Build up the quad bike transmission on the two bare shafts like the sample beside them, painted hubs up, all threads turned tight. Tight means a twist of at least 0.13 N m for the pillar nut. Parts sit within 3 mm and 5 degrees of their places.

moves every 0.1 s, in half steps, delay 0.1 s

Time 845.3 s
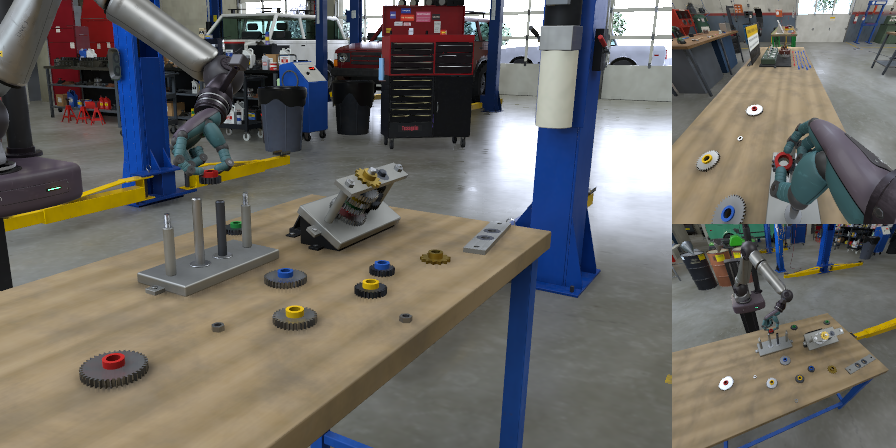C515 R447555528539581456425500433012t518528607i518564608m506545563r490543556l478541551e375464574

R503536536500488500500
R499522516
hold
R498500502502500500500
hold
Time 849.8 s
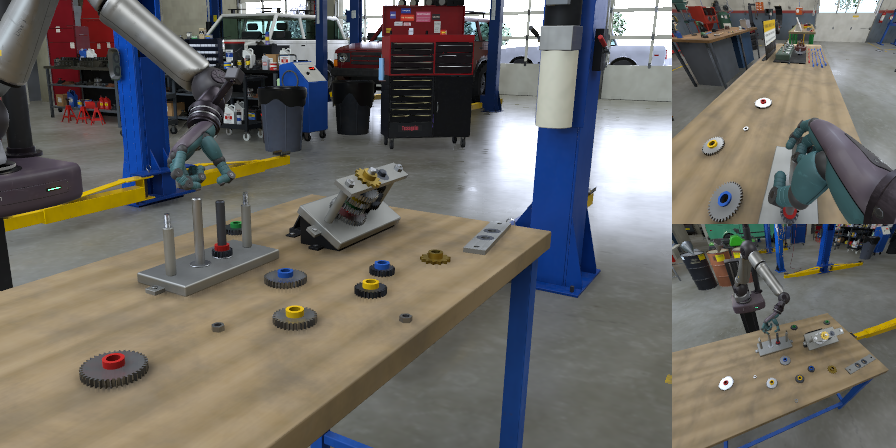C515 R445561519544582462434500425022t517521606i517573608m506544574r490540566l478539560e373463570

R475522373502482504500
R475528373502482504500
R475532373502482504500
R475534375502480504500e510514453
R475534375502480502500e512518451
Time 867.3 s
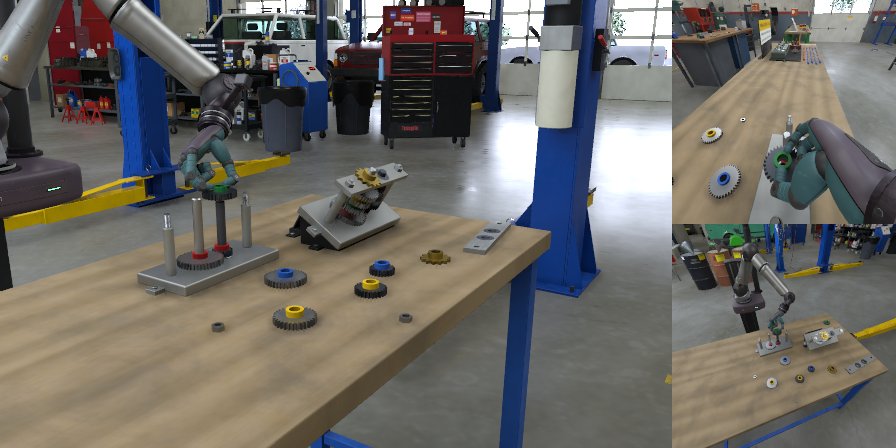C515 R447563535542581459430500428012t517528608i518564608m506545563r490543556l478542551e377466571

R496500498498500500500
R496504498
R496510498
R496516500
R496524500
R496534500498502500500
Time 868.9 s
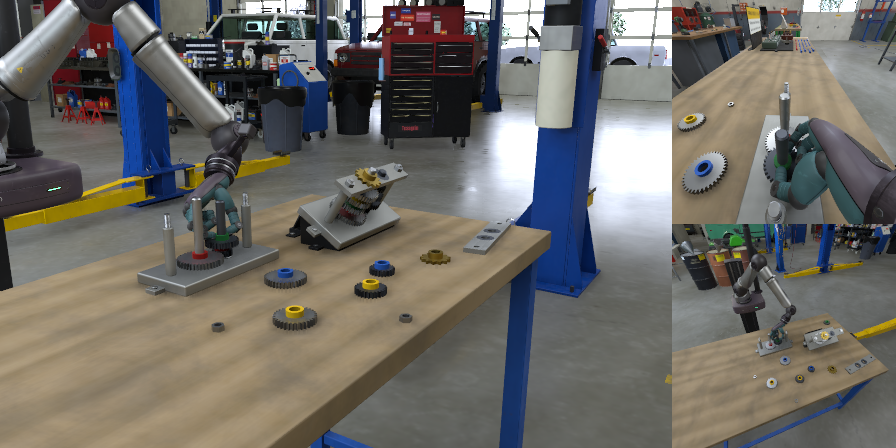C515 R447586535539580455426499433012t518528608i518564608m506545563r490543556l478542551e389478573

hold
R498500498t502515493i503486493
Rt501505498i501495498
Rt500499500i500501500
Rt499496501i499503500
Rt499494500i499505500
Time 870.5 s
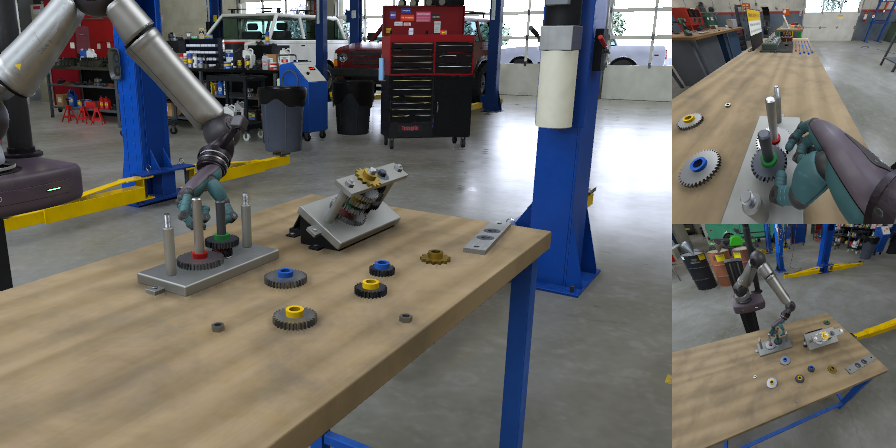C515 R442581543541580457429499430020t516522606i517571608m506544574r490541565l478539559e384472577

R518480620502464504500
R529488625502460504500
R540492624502458504500
R544496622500456504500
R548500623502454504500e506514545
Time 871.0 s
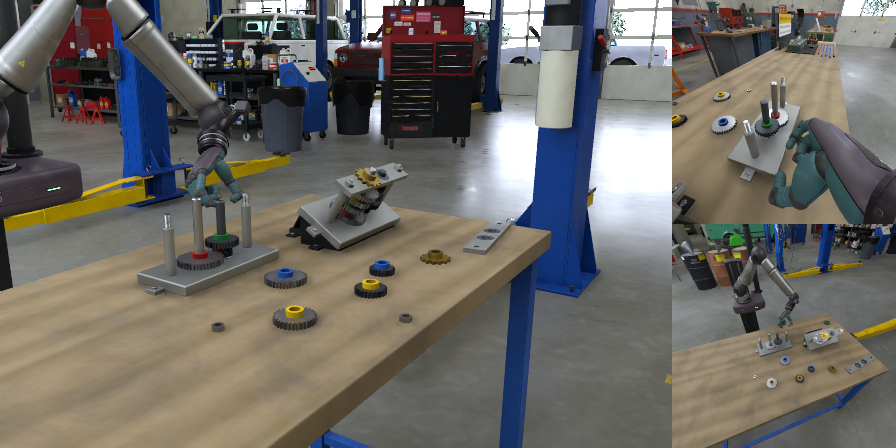C515 R447577569548582470450498413022t516521606i517573608m506544574r490541566l478539559e382472585

R550502619502452504500
R554504617502452504500
R554506615502452504500
R557508613502452504500
R559508611502452504500
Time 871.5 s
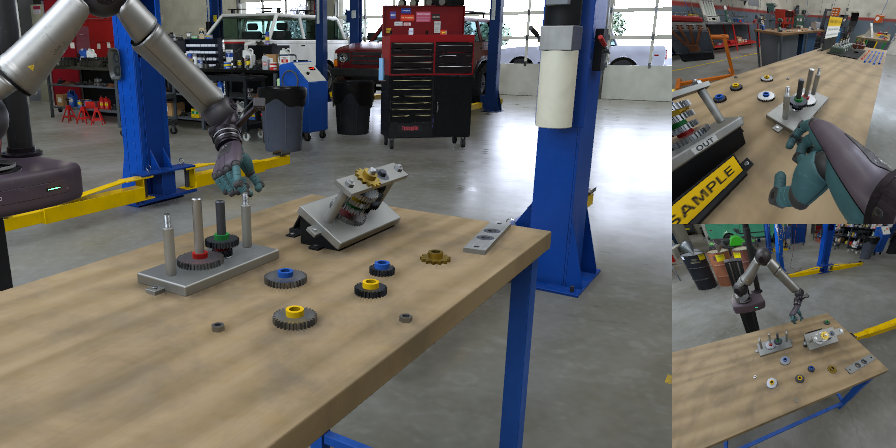C515 R459579595552584488483497402022t516521606i517573608m506544574r490541566l478539559e384476593

R561510610502452502500
R563510610502452502500
R567512610502452502500e522540530
R569514608500452504500e524546530
R573516607500454504500e528554528
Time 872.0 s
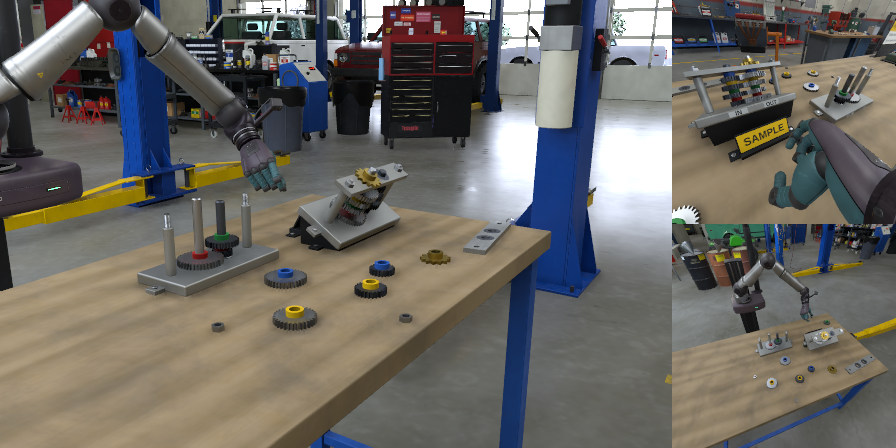C515 R473582620550586507518498402022t516521606i517573608m506544574r490541566l478539559e389484598

R576518603502456504500e532562525
R580522597502458502500
R581524589502462502500
R572524568502470500500
R558520547502478500500
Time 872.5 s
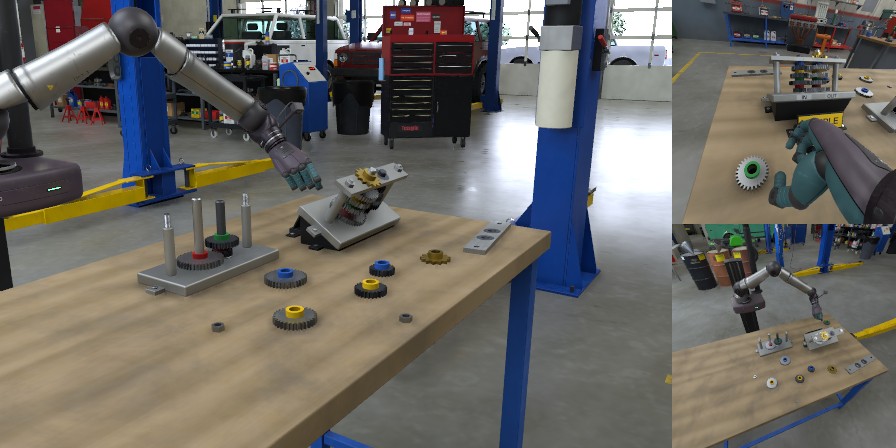C515 R489587642543588522547499412022t516521606i517573608m506544574r490541566l478539559e396498603

R536512523502486500500
hold
hold
hold
hold
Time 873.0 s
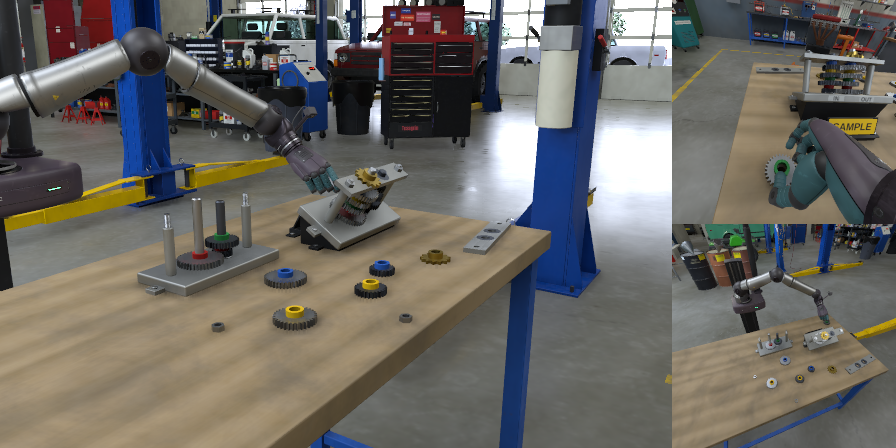C515 R496589646540588526554500416022t516521606i517573608m506544574r490541566l478539559e398503604

hold
R498514500
R496528500
R496538502
R498536500t501505500i501495500
R498526500
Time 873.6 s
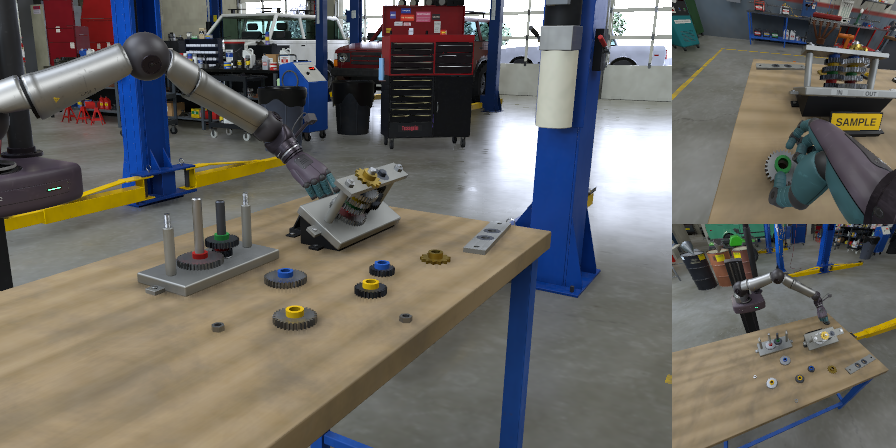C515 R496595646540588526554500416021t517522606i517572608m506544574r490541566l478539559e399507605

Ri500495500
Rt500502500i500495500
Ri500495500
Rt500502500i501495500
Rt500503500i500500499
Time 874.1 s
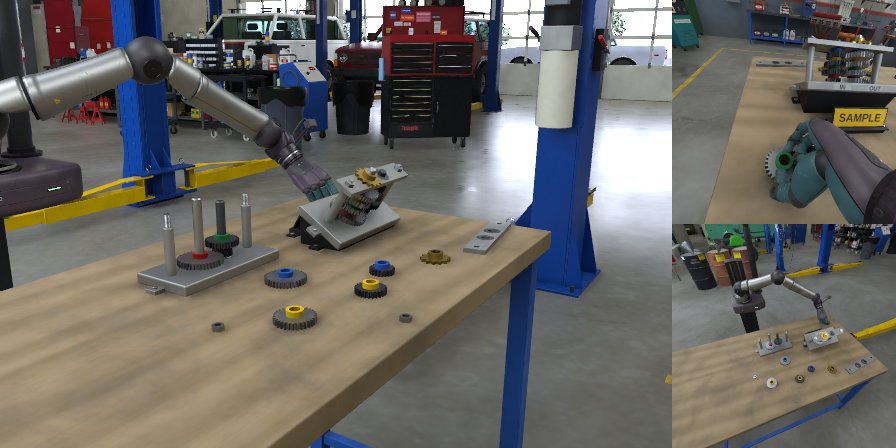C515 R496597646541588526554500416013t517526607i518565608m506544574r490541566l478539559e399508605

Rt500505498i501494497m500500499r500500499
Rt501512495i502488493m500500497r500500497l501500497
Rt502517492i504482490
Rm500500497r500500497
R496492500t502518492i503481490m500500497r500500497l501500498
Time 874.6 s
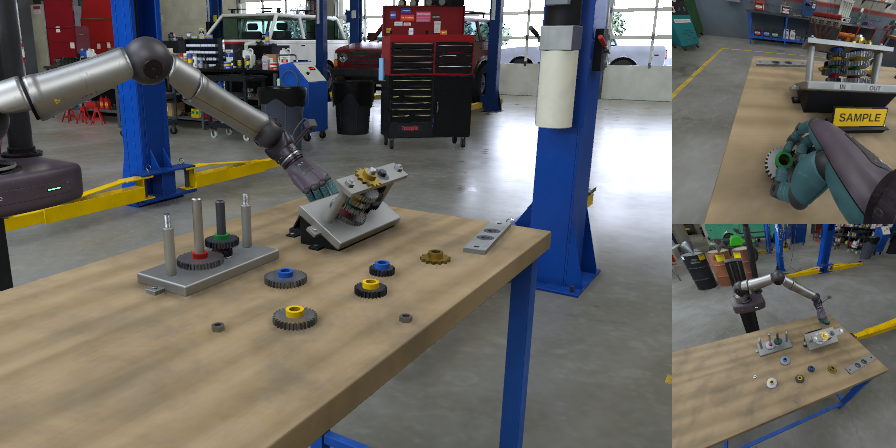C515 R496597646540588526554501416011t518528606i521564608m506544571r490541563l479539556e399508605

R492480497m500500497l500500498
R481462488500502498500m500500497r500500497l500500498
R466440475500506498500t502518491m500500497r500500497l500500498
R450426454500510500500
R438418432498514500500m500500497r500501497l500501498e463402467
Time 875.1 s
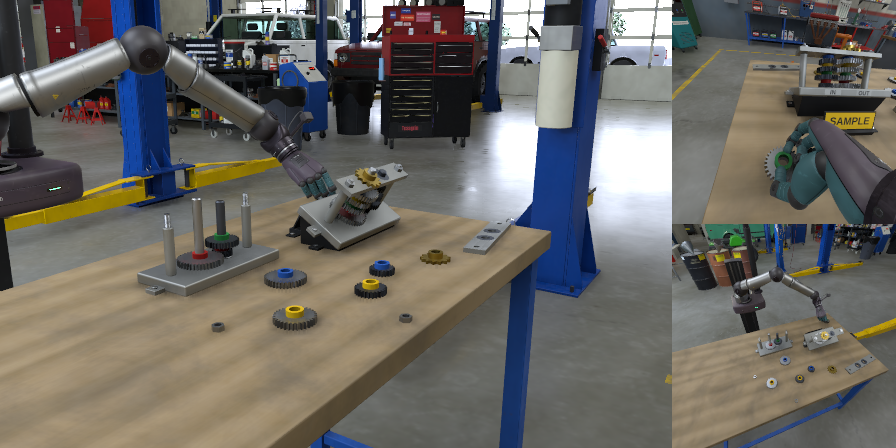C515 R491589643542587525551500414011t518528607i518564608m507544567r490540559l479539553e397498602

R433420416498516500500e455398460
R434424404500518500500e452404456
R437432394500520500500m500501498r499501499l500501499e452412450
R439438386500520502500e450420448
R440444382500520502500
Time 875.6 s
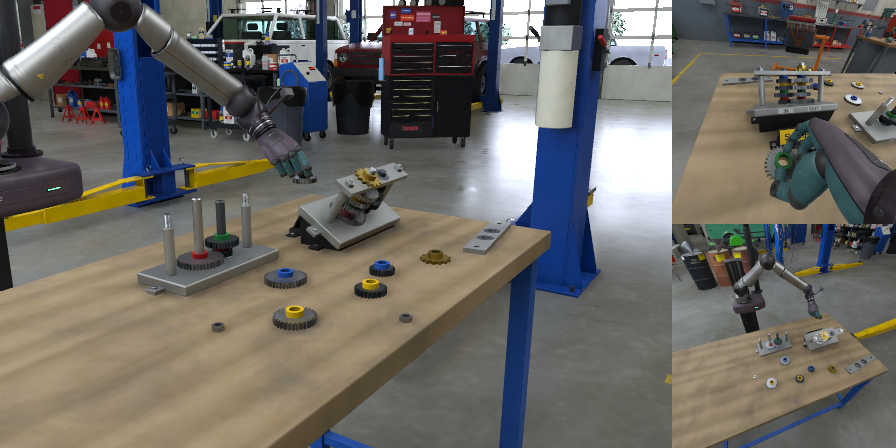C515 R479574623545587519540500408012t518528607i518564608m507545563r490542557l478541551e386478592

R442450381500520502500r500501499l500501499
R444454379500522500500
R446458377500522500500
R446462375500522500500
R446466375498522500500
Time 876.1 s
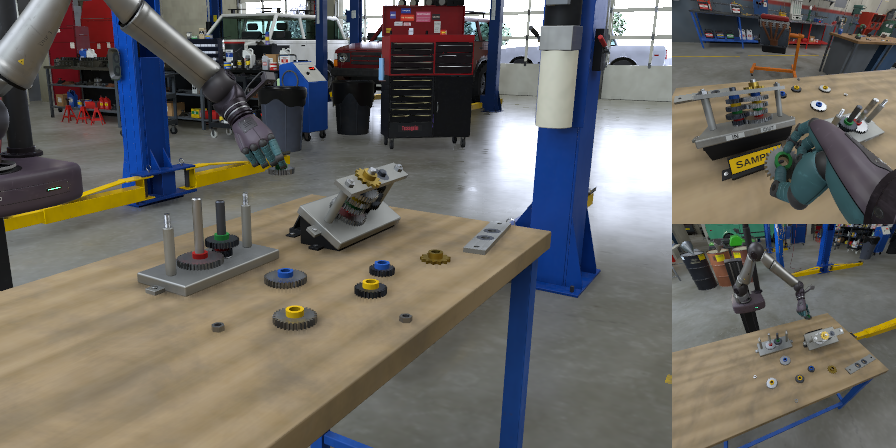C515 R468564597547587513526501403012t518528607i518564608m507545563r490543556l478542551e375465581

R447470373498522500500
R449472373500522500500
R449474371500522500500
R449478371500522502500
R449482371500520502500e454476476
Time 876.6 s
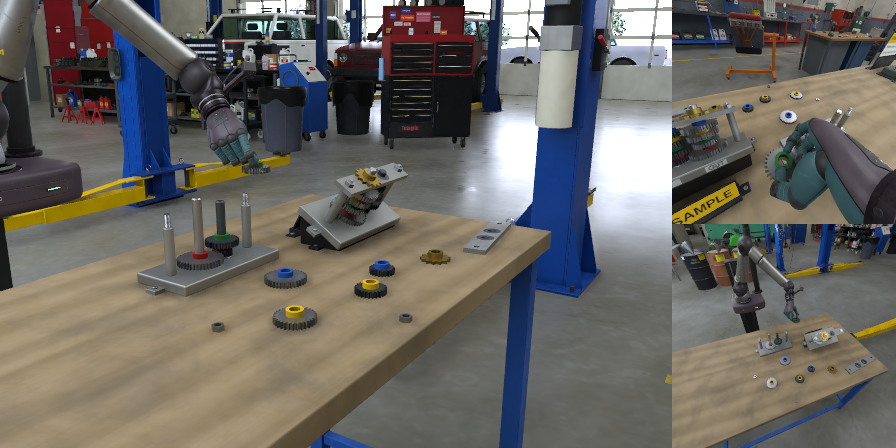C515 R457559570548587505510500400012t518528607i518564608m507545563r490543556l478542551e364457572

R449484371500520500500
R449488371500520500500
R449492371498520500500
R449498371498518500500
R447504373500518500500
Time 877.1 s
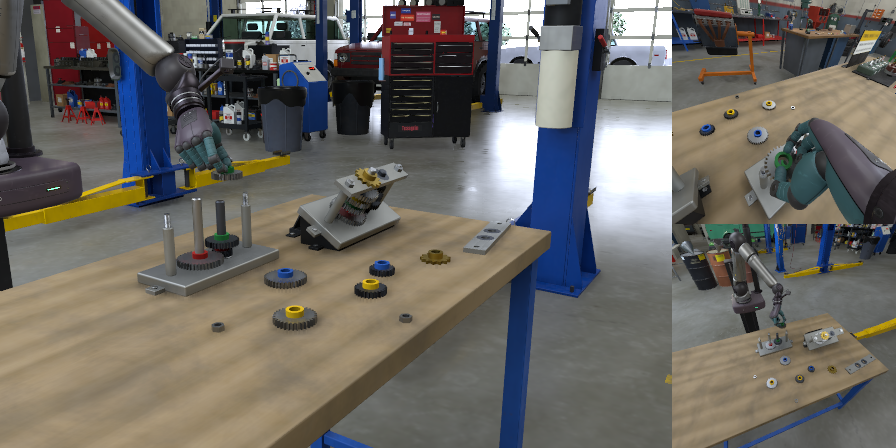C515 R447557542548587498496500400012t518528607i518564608m507545563r490543556l478542551e356454567

R449508387500514500500
R458510408500512500500
R471508439500508500500
R483504466
hold
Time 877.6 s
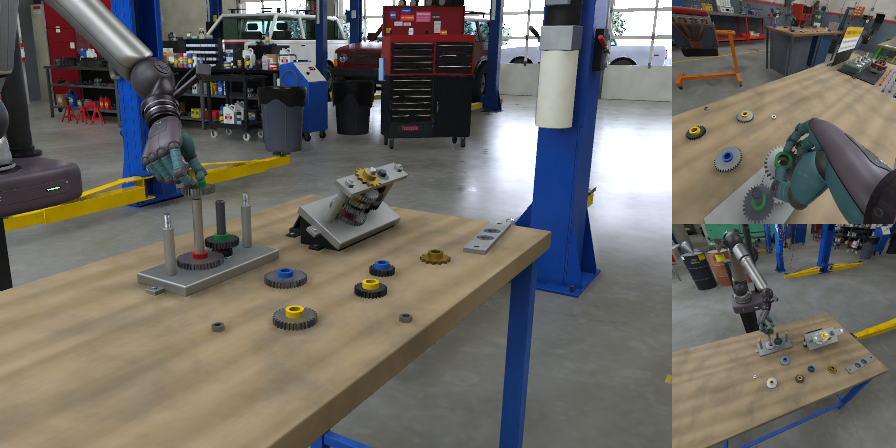C515 R440559524548588494488500401012t518528607i518564608m507545563r490543556l478542551e354453564

hold
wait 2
R496498498
R498502498
R498508498
R498516498
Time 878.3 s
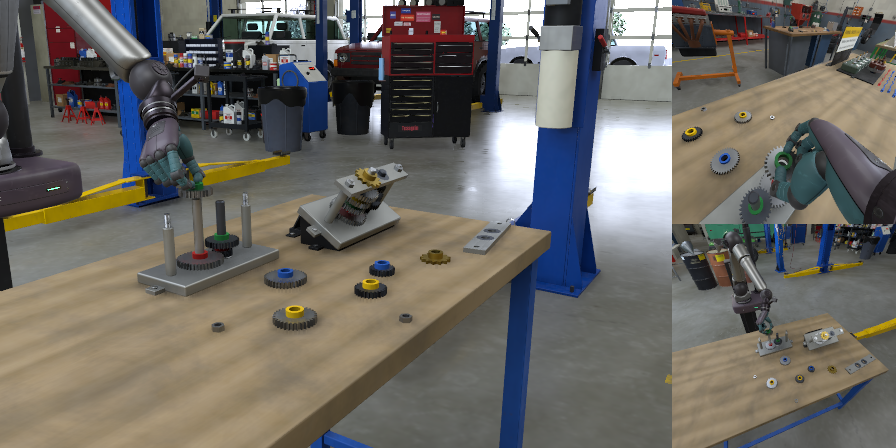C515 R440560523548588494487500401012t518528607i518564608m507545563r490543556l478542551e354453564

R496524498
R496532500500498500500
R496546500
R496560500500496500500
R498570500500494500500t501519490i503482490
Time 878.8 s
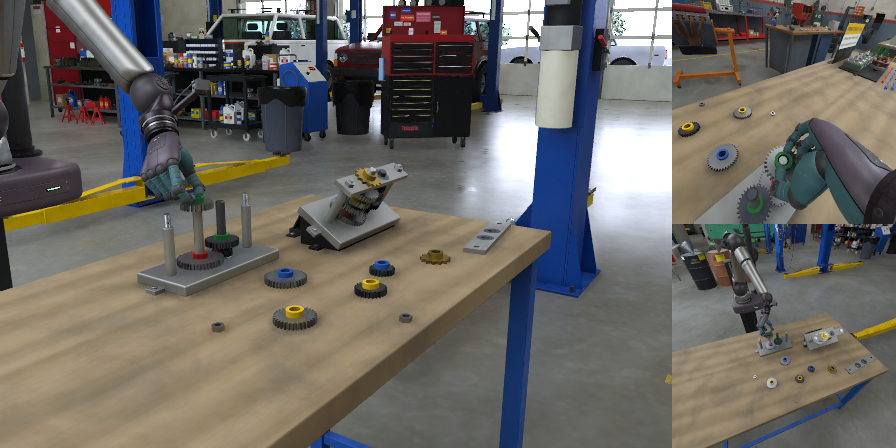C515 R440568523548588494489500401012t518528607i518564608m507545563r490543556l478542551e360456563

R498574500
R496566500500496498500
R496556500500496500500
R496540500e534522503
R496530500500498500500
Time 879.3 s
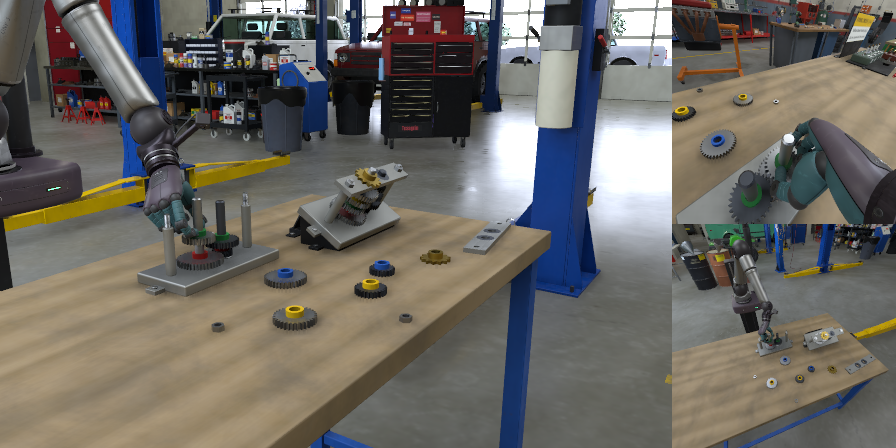C515 R440582523548588496492500400012t518528607i518564609m507545563r490543556l478542551e371462562

R496520500
R496518500
hold
hold
hold
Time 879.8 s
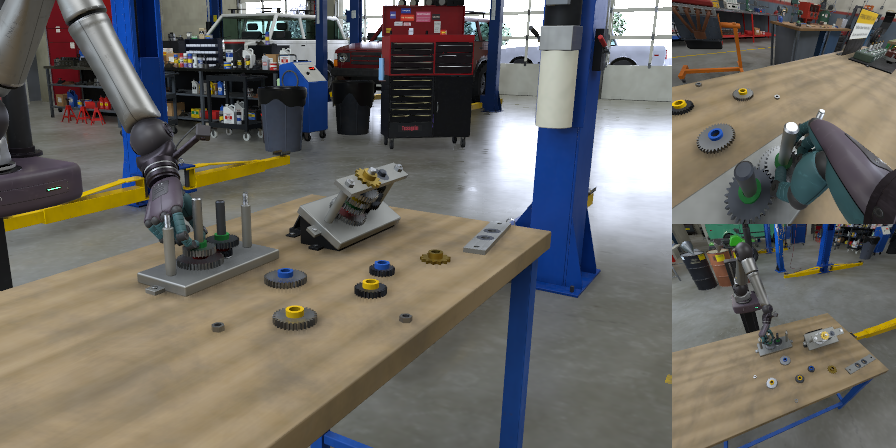C515 R440586523548588496492500400012t518528607i518564609m507545563r490543556l478542551e374464562

hold
R498502500t500510496i501490496
Rt499500500i500499500
Rt500498500i500502500
Rt500495500i500504500
Rt499494500i499507500m500499503r500499502l500499501
Rt499496499i499505499m500500506r500497503l501497503
Rt499499499i499504499m500500506r500498506l500499504
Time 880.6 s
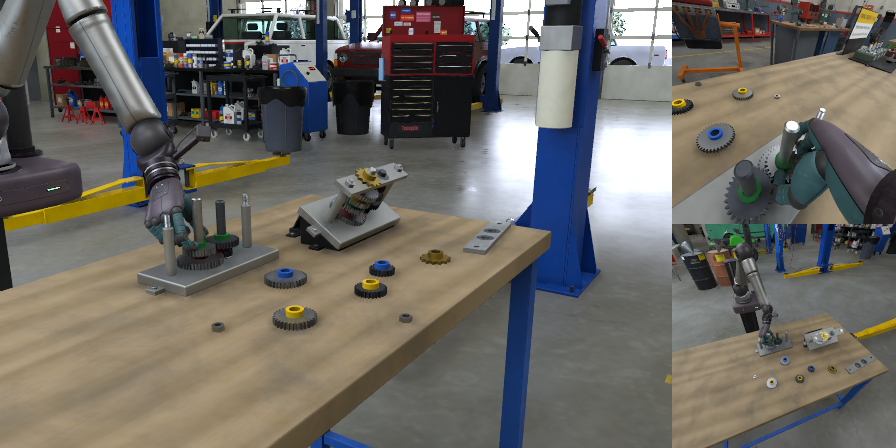C515 R440586523548588496492500400020t517522607i517570608m507544566r490541558l478541552e374464562

Rt500502499m500500506r500499504l501498504
R496488498t500502500i500499500m500499505r500500503l501499506
R496468500m500499504r500500502
R496438500m500500503r500500502l500500503
R498406500r500500502
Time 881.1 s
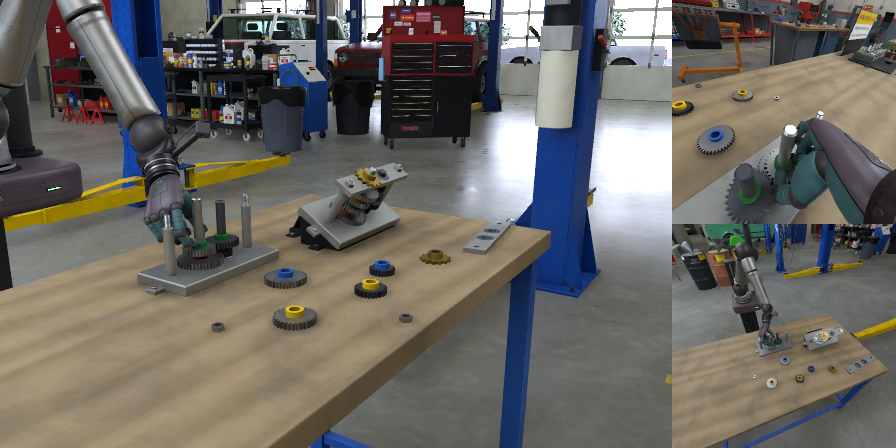C515 R440582523548588496492500400018t517524606i517570608m507543573r490540563l479539559e370462563

R500394498r500500502l500500501
R504398498r500500502
R523420494t500497500i500503500r500500502
R554440484
R586464475500498498500
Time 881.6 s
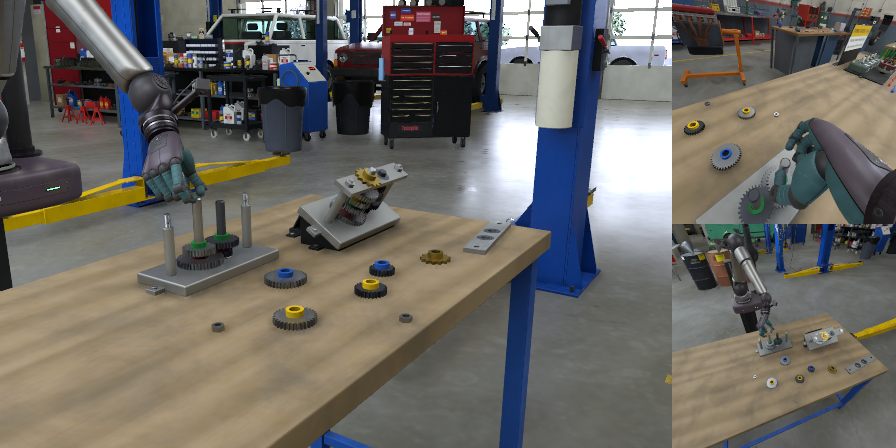C515 R443563522548588496492500400021t517522606i517572608m507544574r490540566l479539560e358455563

R609488469500496496500
R619510466500492496500
R621526464501488494500
R619536464501486492500
R617542464499486492500
